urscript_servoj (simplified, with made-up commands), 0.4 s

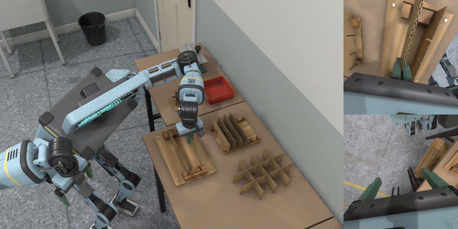R joints 40 131 35 116 146 -100 43, 312 -299 333, 0 0 -100, 0 100 0, 110. L joints 143 50 -98 118 -76 90 28, 456 219 100, 0 0 -100, -62 -78 0, 3. Torso joints 291. Base. Camera 912 -611 1323, -37 56 -74, 86 51 -4
right: servoj([0.7040, 2.2946, 0.6190, 2.0192, 2.5523, -1.7522, 0.7506])
right: rq_move(0)
left: servoj([2.5042, 0.8754, -1.7120, 2.0514, -1.3291, 1.5787, 0.4930])
left: rq_move(248)
set_torso([0.291])
set_base([0.000, 0.000, 0.0000])

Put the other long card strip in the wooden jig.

left: servoj([2.4379, 0.8833, -1.7390, 2.0744, -1.4053, 1.5256, 0.5043])
left: rq_move(242)
set_base([0.000, 0.000, 0.0002])
